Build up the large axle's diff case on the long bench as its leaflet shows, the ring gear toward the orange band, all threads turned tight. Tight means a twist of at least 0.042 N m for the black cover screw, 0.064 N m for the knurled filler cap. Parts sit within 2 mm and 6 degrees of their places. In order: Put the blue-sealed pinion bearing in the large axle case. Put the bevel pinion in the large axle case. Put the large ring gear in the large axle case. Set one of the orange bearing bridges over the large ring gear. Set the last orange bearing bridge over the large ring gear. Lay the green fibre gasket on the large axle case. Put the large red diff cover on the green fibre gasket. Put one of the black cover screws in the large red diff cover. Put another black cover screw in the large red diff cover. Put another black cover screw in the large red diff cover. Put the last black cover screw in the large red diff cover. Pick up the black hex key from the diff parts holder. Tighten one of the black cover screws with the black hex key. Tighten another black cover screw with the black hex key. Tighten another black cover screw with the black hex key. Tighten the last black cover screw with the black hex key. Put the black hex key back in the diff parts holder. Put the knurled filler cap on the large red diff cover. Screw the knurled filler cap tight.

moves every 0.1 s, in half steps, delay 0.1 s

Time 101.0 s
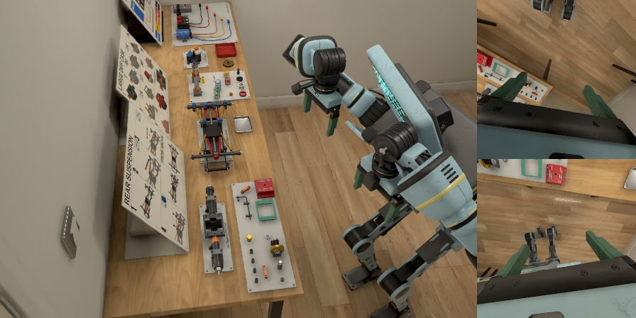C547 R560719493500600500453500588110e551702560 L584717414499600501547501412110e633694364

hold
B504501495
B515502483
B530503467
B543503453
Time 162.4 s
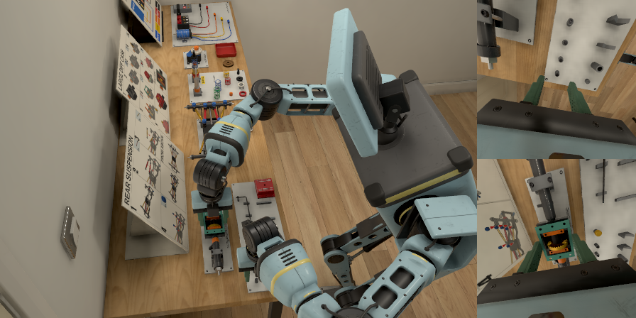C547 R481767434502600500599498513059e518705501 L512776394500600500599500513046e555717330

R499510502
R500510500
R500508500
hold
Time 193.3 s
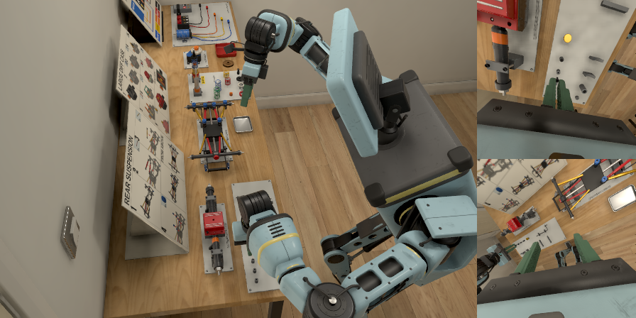C547 R505712510482595476517527595066e552697579 L508769411499600500599501514006e545715343

L459468527
L448482533e474486550
L437492539502500501500e473488556
L433502544e473498562
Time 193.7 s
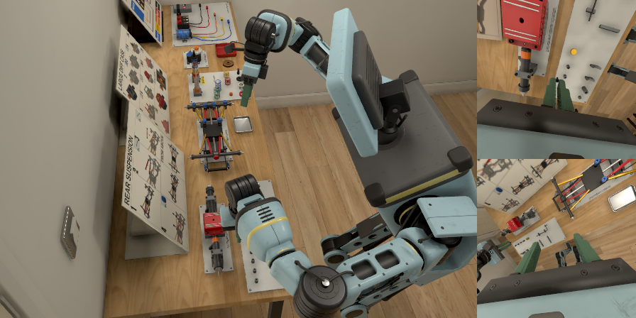C547 R505712510482595476517527595066e552697579 L499761416500600500599500514006e540711351

L439510540
L462514526
L483510510
hold
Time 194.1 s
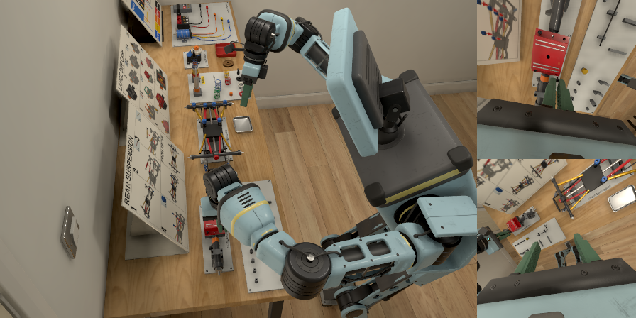C547 R505713510482595476517527595066e552697580 L487762425500600501599500514006e535711364

hold
hold
hold
L500502500
L500506500
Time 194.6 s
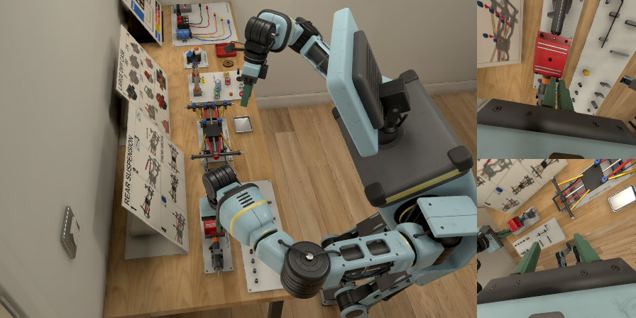C547 R505712510482595476517527595066e552697580 L487763425500600501599500514006e535711364

L500508500
L502508501
L502508501
L500506500
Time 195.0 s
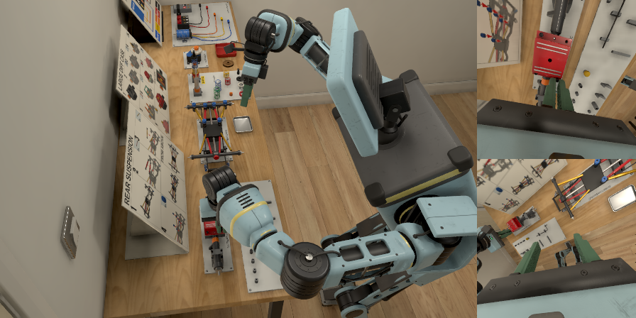C547 R505712510482595476517527595066e552697580 L487764425500600501599500514006e535712364

L500506500
L500506500
L500506500
L500504500
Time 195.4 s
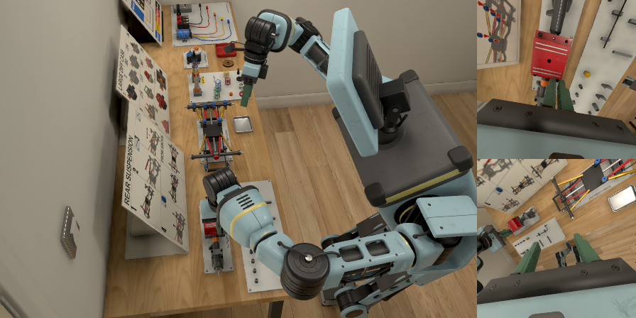C547 R505712510482595476517527595066e552697580 L487766425500600501599500514006e535713364

L500506500
L500508500
L500506500
L500500500
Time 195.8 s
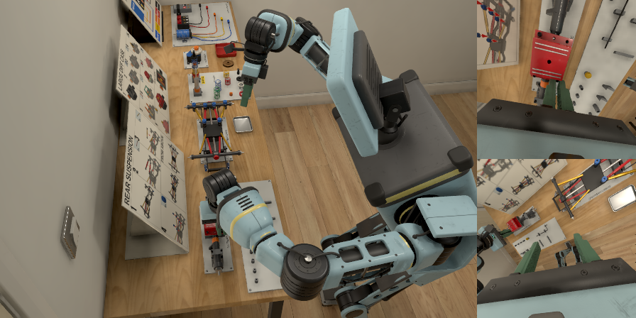C547 R505712510482595476517527595066e552697580 L487767425500600501599500514006e535714364

hold
hold
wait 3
L500500500500500500510
L500500500499500502508
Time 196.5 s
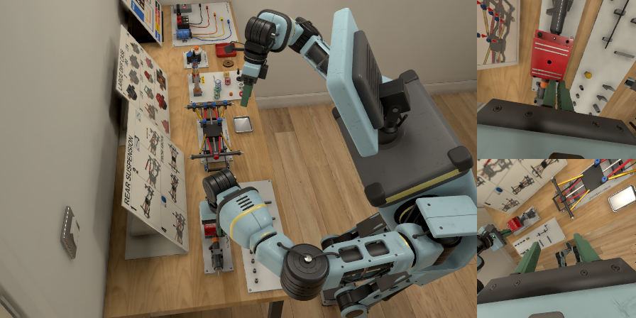C547 R505712510482595476517527595066e552697580 L487767425500600501599500514008e535714364

hold
L500490500500500500500
L501476498
L509474499
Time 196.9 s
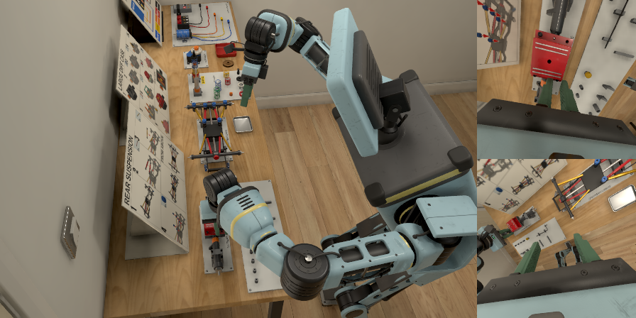C547 R505712510482595476517527595066e552697580 L487765425499600500599501514016e535713364

L520482497
L544490492
L572496488
L576506487
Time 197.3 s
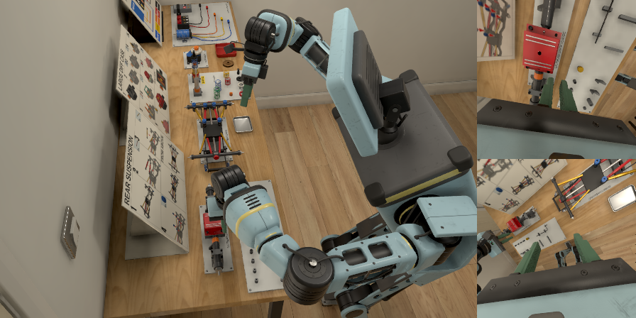C547 R505713510482595476517527595066e552697580 L494762424499600500599501514014e536711360

L562516490
L543534494499500497500
L532548496
L520550497
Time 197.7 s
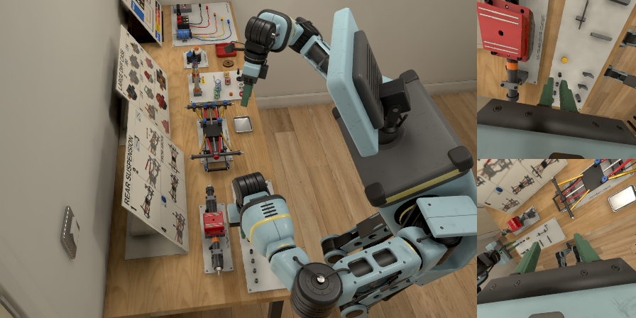C547 R505712510482595476517527595066e552697580 L506767422499600500599501514014e539713352

L510544497
L503532499
L503516499
L500506500
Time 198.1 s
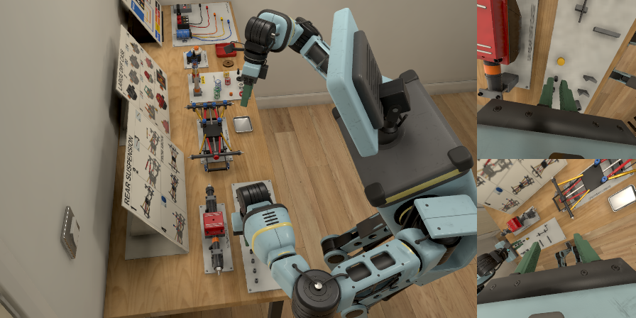C547 R505712510482595476517527595066e552697580 L508776421500600500599500514014e540718351

L500502500
hold
hold
L500508500
L500516500
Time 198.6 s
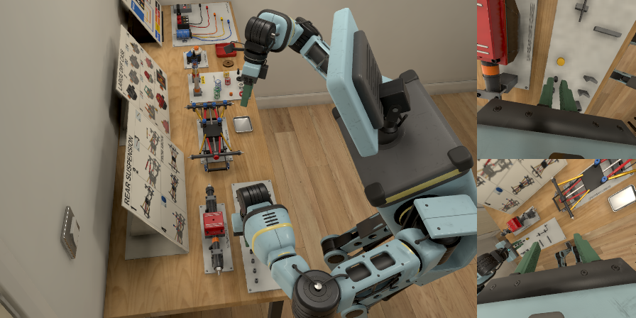C547 R505712510482595476517527595066e552697580 L508776421500600500599500514014e540718351

L500522500
L500522500
L500518500
L500512500
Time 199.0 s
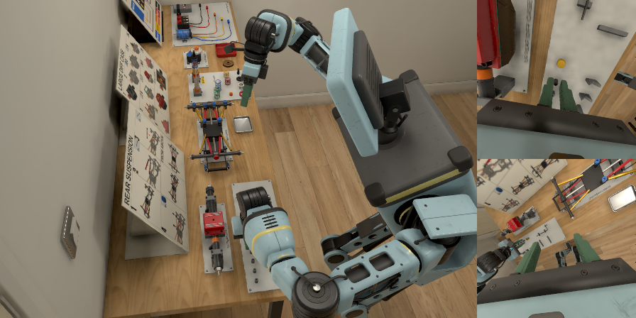C547 R505712510482595476517527595066e552697580 L508780421500600500599500514014e540721351

L500506500
hold
hold
L500500500500500500486
